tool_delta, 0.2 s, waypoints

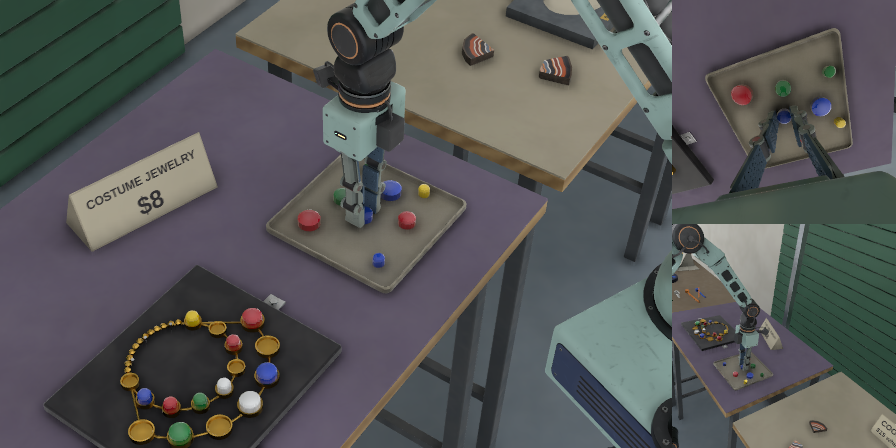R 36 1011 1048, 1 100 0, 62 0 79, 22. Base. Camera 1041, 0 71 71, 100 0 0

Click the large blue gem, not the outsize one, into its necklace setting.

R500500496500500500478
